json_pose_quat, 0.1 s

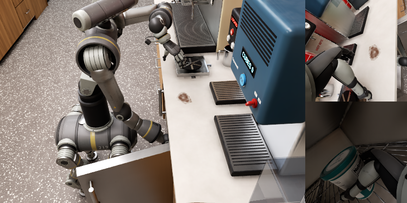R 655 -213 605, 80 57 -21, 58 -82 0, 81, tips 13 -17 100, 18 90 104, 3 89 105, -11 86 102, -23 83 88. L 500 -90 1043, 8 7 -99, -71 70 -1, 81, tips 13 17 100, 18 -95 101, 3 -96 102, -11 -96 99, -23 -94 81. Camera 392 -1170 1739, 0 75 -66, 100 -3 -4
{"right": {"position": [0.655, -0.213, 0.605], "rotation": [0.191, -0.740, -0.235, -0.600], "gripper": 0.081, "thumb": [0.013, -0.017, 0.100], "index": [0.018, 0.090, 0.104], "middle": [0.003, 0.089, 0.105], "ring": [-0.011, 0.086, 0.102], "little": [-0.023, 0.083, 0.088]}, "left": {"position": [0.500, -0.090, 1.043], "rotation": [0.051, -0.385, 0.922, 0.016], "gripper": 0.081, "thumb": [0.013, 0.017, 0.100], "index": [0.018, -0.095, 0.101], "middle": [0.003, -0.096, 0.102], "ring": [-0.011, -0.096, 0.099], "little": [-0.023, -0.094, 0.081]}}

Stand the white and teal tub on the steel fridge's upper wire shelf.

{"right": {"gripper": 0.080, "thumb": [0.013, -0.018, 0.100], "index": [0.018, 0.098, 0.100], "middle": [0.003, 0.095, 0.103], "ring": [-0.011, 0.096, 0.099], "little": [-0.023, 0.088, 0.086]}, "left": {"middle": [0.003, -0.096, 0.101], "ring": [-0.010, -0.096, 0.098], "little": [-0.024, -0.094, 0.081]}}
